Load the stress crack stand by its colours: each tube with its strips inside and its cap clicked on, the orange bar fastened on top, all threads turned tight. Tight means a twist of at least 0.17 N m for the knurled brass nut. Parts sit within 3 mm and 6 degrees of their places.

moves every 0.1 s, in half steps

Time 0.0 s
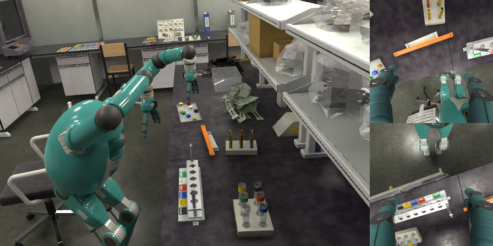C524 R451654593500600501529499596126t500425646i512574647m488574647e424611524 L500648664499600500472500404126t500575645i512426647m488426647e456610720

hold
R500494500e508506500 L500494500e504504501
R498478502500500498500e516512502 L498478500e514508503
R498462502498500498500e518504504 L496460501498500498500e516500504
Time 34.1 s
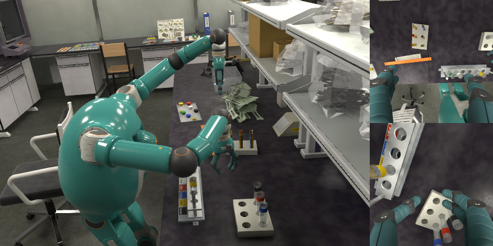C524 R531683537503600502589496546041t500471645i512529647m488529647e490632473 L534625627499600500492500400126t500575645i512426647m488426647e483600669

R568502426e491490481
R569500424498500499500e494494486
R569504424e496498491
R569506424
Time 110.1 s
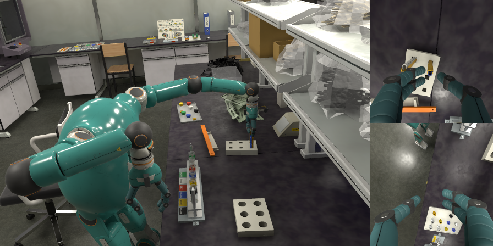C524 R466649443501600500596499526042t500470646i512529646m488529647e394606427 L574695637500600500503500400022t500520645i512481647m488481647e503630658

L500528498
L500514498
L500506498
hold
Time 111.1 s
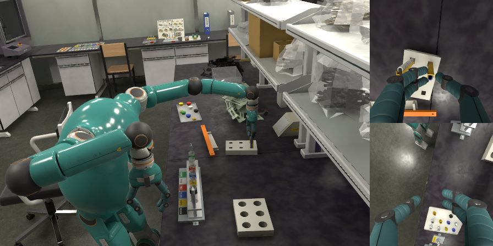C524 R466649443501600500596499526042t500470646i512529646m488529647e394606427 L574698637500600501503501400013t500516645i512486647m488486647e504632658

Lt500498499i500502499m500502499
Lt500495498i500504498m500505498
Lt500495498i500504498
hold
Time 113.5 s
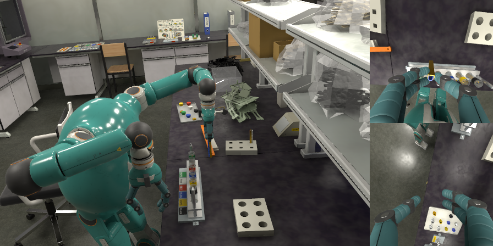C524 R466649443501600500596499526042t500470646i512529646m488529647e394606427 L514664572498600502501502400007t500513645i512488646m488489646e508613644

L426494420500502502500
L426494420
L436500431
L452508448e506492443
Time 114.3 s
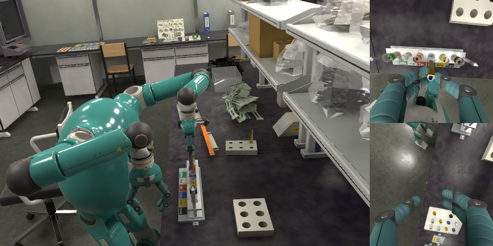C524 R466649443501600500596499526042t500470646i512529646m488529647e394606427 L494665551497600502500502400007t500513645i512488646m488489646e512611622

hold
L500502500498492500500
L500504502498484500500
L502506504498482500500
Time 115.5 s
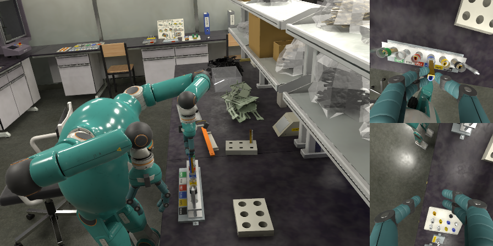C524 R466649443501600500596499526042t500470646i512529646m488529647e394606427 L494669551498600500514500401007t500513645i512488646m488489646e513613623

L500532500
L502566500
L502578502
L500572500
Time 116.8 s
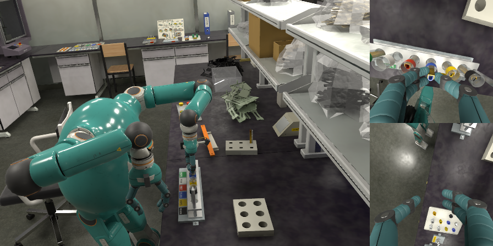C524 R466649443501600500596499526042t500470646i512529646m488529647e394606427 L494688551498600500514500401008t500513645i512488647m488488647e514625623

Lt500503500i500497500m500497500
Lt500504500i500496500m500496500
Lt500505500i500494500m500494500
Li500493500
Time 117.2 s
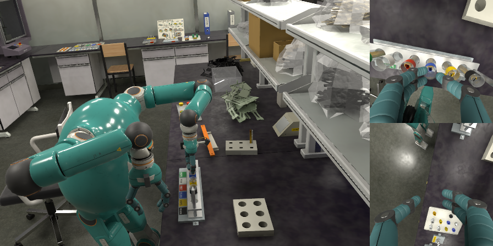C524 R466649443501600500596499526042t500470646i512529646m488529647e394606427 L494688551498600500514500401018t500518645i512484646m488483646e514625623

Li500494500
Li500497500m500498500
Lt500501500i500500501
L507494510500496500500i500501500
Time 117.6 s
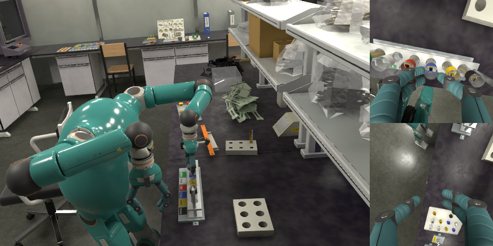C524 R466649443501600500596499526042t500470646i512529646m488529647e394606427 L494688551498600500514500401023t500520645i512480647m488481646e514625623

L520484523500486500500
L535482543500472500500
L553486568500458500500
L564492581498448498500
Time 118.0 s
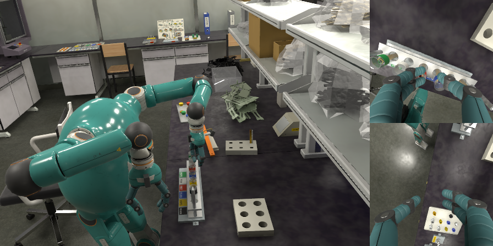C524 R466649443501600500596499526042t500470646i512529646m488529647e394606427 L504685563498600499539500408023t500520645i512481646m488481646e512622634

L567494583498442498500e471484591
L564496579498438500500e468484581
L560498576500436500500e469488569
L558500572500438500500
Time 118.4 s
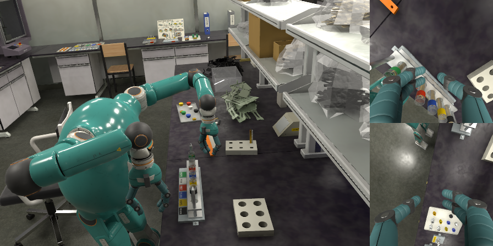C524 R466649443501600501596499526042t500470646i512529646m488529647e394606427 L517684580500600498577499436023t500520645i512481646m488481646e506620653

L555498568498438500500
L553498566498438500500
L551500564500438498500
L551500562500438498500
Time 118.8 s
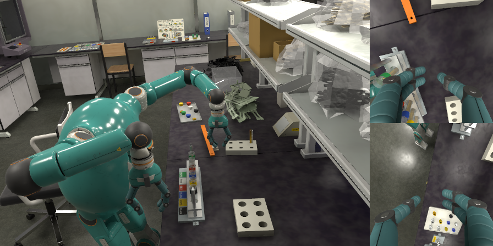C524 R466649443501600500596499526042t500470646i512529646m488529647e394606427 L529684595502600497598498479023t500520645i512481646m488481646e499618663

L549500560500438500500
L549500560498438500500
L549500562498438498500
L551500562500438498500
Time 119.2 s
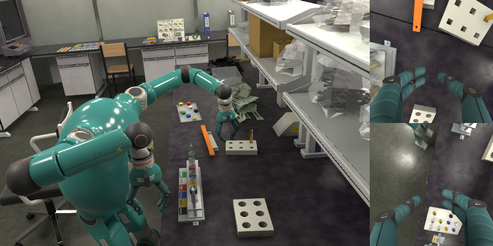C524 R466649443501600500596499526042t500470646i512529646m488529647e394606427 L540684608503600497596497526023t500520645i512481646m488481646e495618669

L551500562500438500500e489492511
L551502562500438500500
L553502564498440498500
L553506568498440498500
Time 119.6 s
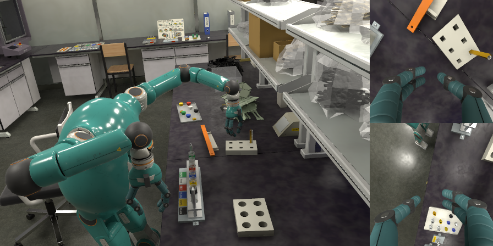C524 R466649443501600500596499526042t500470646i512529646m488529647e394606427 L552685623505600498574498567023t500520645i512481646m488481646e493617671

L556504570500438500500
L558506572500436500500
L562508575500438498500
L564512577500440498500
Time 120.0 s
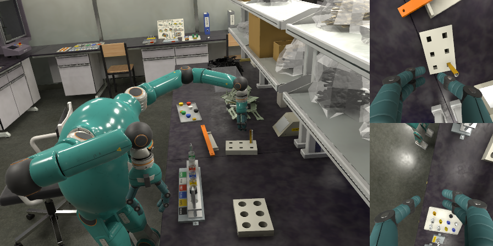C524 R466649443501600500596499526042t500470646i512529646m488529647e394606427 L565686639506600500534498594023t500520645i512481646m488481646e494619670

L564518579498440500500
L555526568500446500500
L538534547500458498500
L520528525500476498500
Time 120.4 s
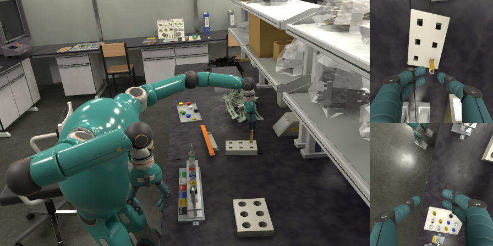C524 R466649443501600500596499526042t500470646i512529646m488529647e394606427 L576692652505600501498499600023t500520645i512481646m488481646e499625664

L507512510502490498500
hold
hold
hold
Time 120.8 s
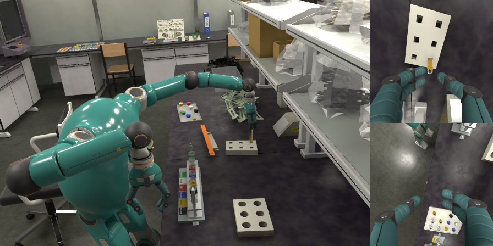C524 R466649443501600500596499526042t500470646i512529646m488529647e394606427 L576693653506600502495498600023t500520645i512481646m488481646e500626664

L500516500500502500500
L500532500
L500528498
L502516498
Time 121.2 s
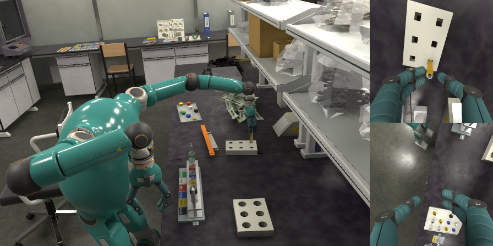C524 R466649443501600500596499526042t500470646i512529646m488529647e394606427 L576698653506600502496498600023t500520645i512481646m488481646e500628663

hold
hold
hold
Lt500496500i500504500m500505500
hold
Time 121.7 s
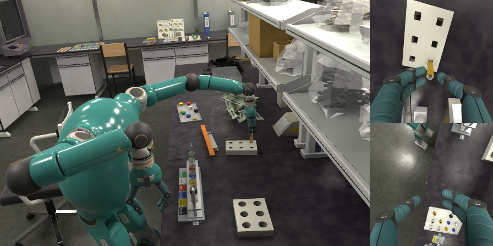C524 R466649443501600500596499526042t500470646i512529646m488529647e394606427 L576698652506600502496498600019t500519645i512482646m488483647e500628663

Lt500496500i500504500
Lt500496500i500505500m500505500
Lt500496500m500505500
Lt500496500i500505500
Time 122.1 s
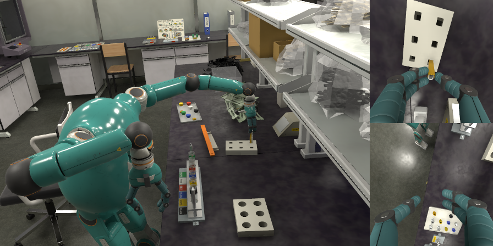C524 R466649443501600500596499526042t500470646i512529646m488529647e394606427 L576698652506600502496498600009t500514645i512487647m488488647e500628663

Lt500498499i500502499m500502499
Lt500496498i500504498m500503498
L500488500
L500464500t500495498m500503499
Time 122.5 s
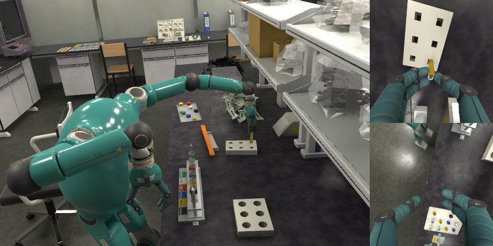C524 R466649443501600500596499526042t500470646i512529646m488529647e394606427 L576696652506600502496498600007t500513645i512488646m488490645e500628663

L491436493500506500500m500502500
L476418480500516500500t500496499i500503499m500501500
L459418465498530500500t500498500i500502500
L444432450498546500500e466456533
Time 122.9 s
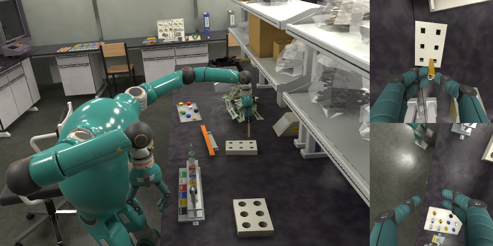C524 R466649443501600500596499526042t500470646i512529646m488529647e394606427 L570680647506600500513499599007t500513645i512487646m488490646e496620668

L435450441500558500500t500497499i500503499
L433464441500562502500t500496499i500504499m500502500
L436474445498562502500t500495498i500505498
L442478446498562502500m500503499
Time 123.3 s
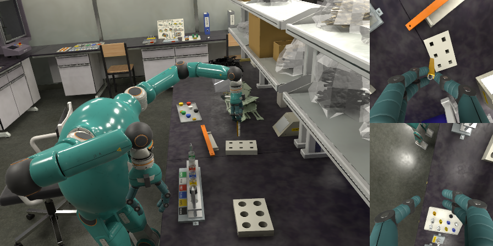C524 R466649443501600500596499526042t500470646i512529646m488529647e394606427 L555672634506600497557499582006t500512645i512488647m488490647e489614674

L444482448498564502500
L446486452498564500500t500497499
L450488454498562500500i500504499m500502500
L452490456498562502500
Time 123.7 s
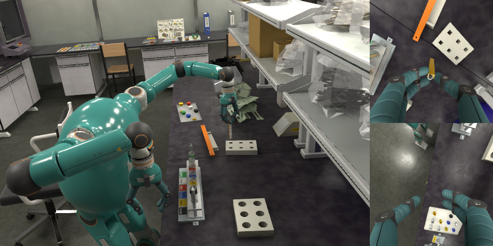C524 R466649443501600500596499526042t500470646i512529646m488529647e394606427 L544669623503600494589500546006t500512645i512488647m488490646e486612676

L452490456500562502500
L453490458500562500500
L455492457498562500500e502492496
L453494458498564502500e506494494
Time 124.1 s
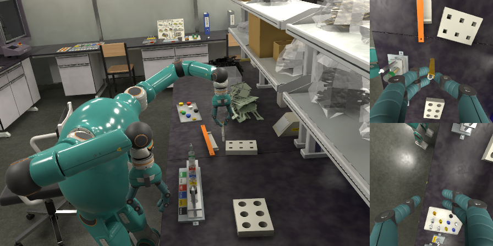C524 R466649443501600500596499526042t500470646i512529646m488529647e394606427 L533667614499600493600501499006t500512645i512488647m488490647e487611676

L453492458498564502500e507494491
L452492456498562500500e511500489
L452492456500562500500e513502489
L450496456500562502500e519502483
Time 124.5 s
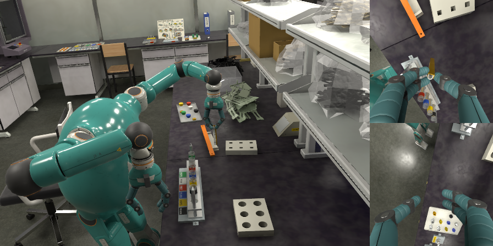C524 R466649443501600500596499526042t500470646i512529646m488529647e394607427 L522666604495600494588501453006t500512645i512488647m488490647e489611673

L450490452498562500500e519498481
L446494450498564500500e522500476
L442494448500562500500
L440492446500562500500
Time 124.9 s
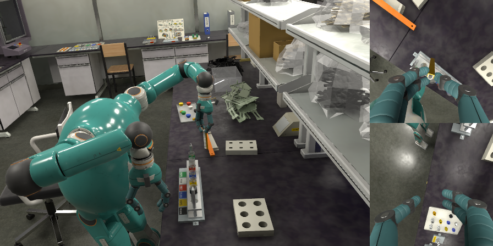C524 R466649443501600500596499526042t500470646i512529646m488529647e394607427 L510664593493600496556501417006t500512645i512488647m488490647e494611668

L437494441498562502500
L433496437498562502500
L440500445500554500500
L455508459500542500500
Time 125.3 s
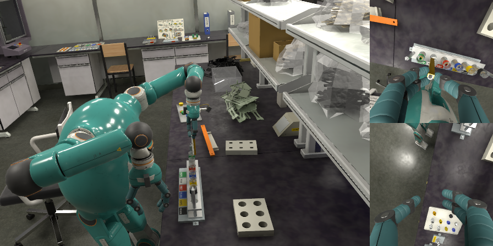C524 R466649443501600500596499526042t500470646i512529646m488529647e394607427 L496664580491600499516500401006t500512645i512488647m488490647e502612656

L472510474498528500500
hold
L498500498
hold
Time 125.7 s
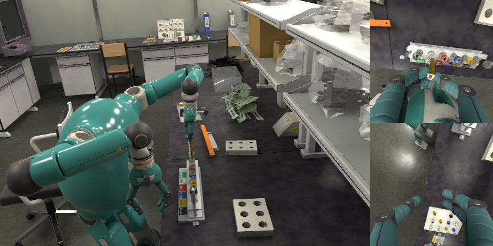C524 R466649443501600500596499526042t500470646i512529646m488529647e394607427 L494665578491600499507500400006t500512645i512488647m488490647e504613653

L500500500500500502500
hold
hold
L500502500504490500500
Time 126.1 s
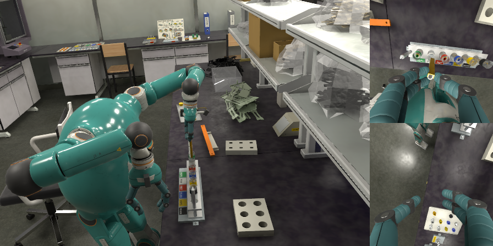C524 R466649443501600500596499526042t500470646i512529646m488529647e394607427 L494665578490600499508500400006t500512645i512488647m488490647e505613653

L500504498506480498500
L500506496506478498500
L498506496506480500500
L498508498504486500500e502494494
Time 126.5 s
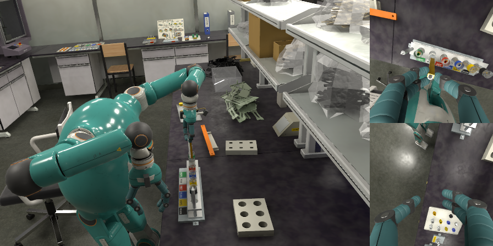C524 R466649443501600500596499526042t500470646i512529646m488529647e394607427 L494666578491600503523505403006t500512645i512488647m488490647e506612650

L500510500
L500512500
L500514500
L500510500
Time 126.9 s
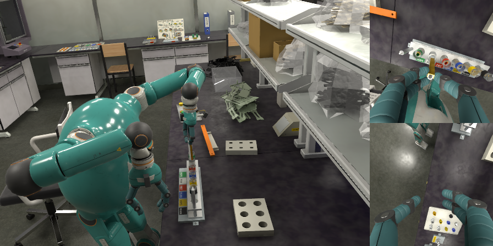C524 R466649443501600500596499526042t500470646i512529646m488529647e394607427 L494669578491600503524505403006t500512645i512488647m488490647e506613650

hold
hold
hold
L502532502
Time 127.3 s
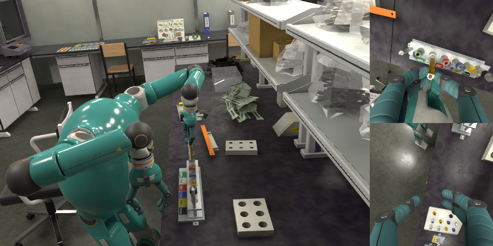C524 R466649443501600500596499526042t500470646i512529646m488529647e394607427 L494670577491600503524505403006t500512645i512488647m488490647e506613650

L502566502
L502578500
L500572500i500505498m500502498
L498552500t500497499
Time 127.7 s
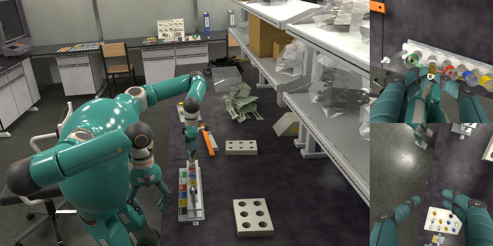C524 R466649443501600500596499526042t500470646i512529646m488529647e394607427 L494686578491600503524505403006t500512645i512488647m488490646e507622650

L500528500
L502512500i500504499m500502500
L500504500m500501500
hold
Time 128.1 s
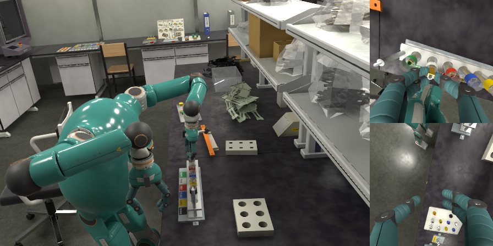C524 R466649443501600500596499526042t500470646i512529646m488529647e394607427 L494688578491600503524505403006t500512645i512488647m488490646e507624650

hold
Lt500498500i500503499
Lt500499500i500501500m500501500
Lt500501500i500499500m500499500
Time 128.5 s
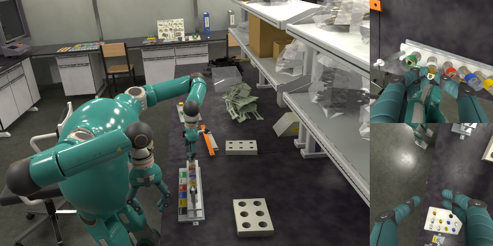C524 R466649443501600500596499526042t500470646i512529646m488529647e394607427 L494688578491600503524505403007t500513646i512488647m488490646e507624650

Lt500502500i500498500m500498500
Lt500503500i500496500m500496500
Lt500504500i500495500m500495500
Lt500505500i500493500m500493500
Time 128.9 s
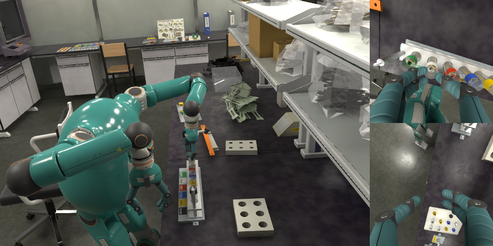C524 R466649443501600500596499526042t500470646i512529646m488529647e394607427 L494688578491600503524505403015t500517646i512484647m488486646e507624650

Lt500504500i500496500m500494500
Lt500503500
hold
L500496500
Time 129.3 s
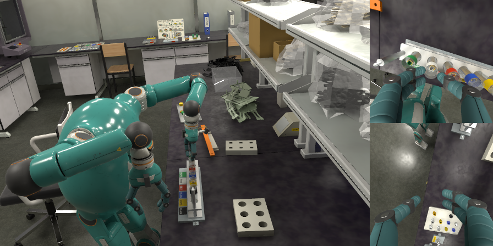C524 R466649443501600500596499526042t500470646i512529646m488529647e394607427 L494688578491600503524505403022t500520646i512481647m488481646e507624650

L500480500
L500458500
L500436500e492458503
L500426500498500496500
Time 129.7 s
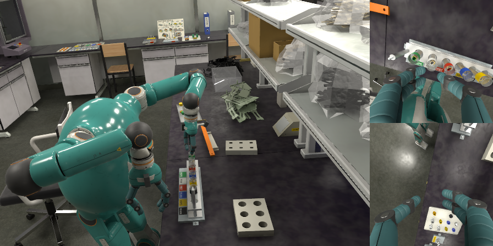C524 R466649443501600500596499526042t500470646i512529646m488529647e394606427 L494677578492600502524504403022t500520646i512481647m488481646e507619650

L500442500497500490500
L498472500497500488500
L500490500497500490500
L500498500
